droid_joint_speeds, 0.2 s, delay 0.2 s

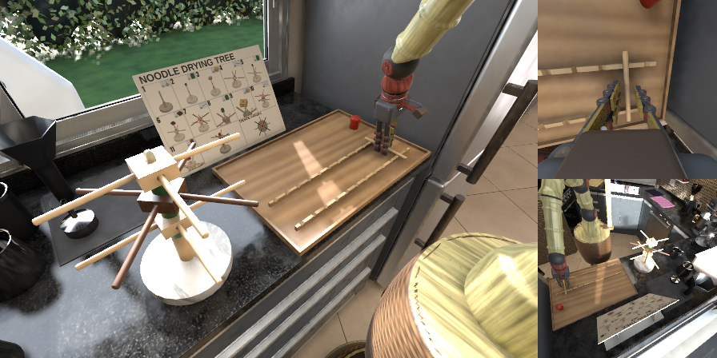R joints 29 12 38 96 -23 29 -12, 487 -311 35, 1 -23 -97, 6 -97 23, 27. Torso joints 262. Camera 115 404 536, 61 -43 -67, -58 -81 -1

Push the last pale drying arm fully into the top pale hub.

[0.00, 0.00, 0.00, 0.00, 0.00, 0.00, 0.00, 1.00, 0.000]
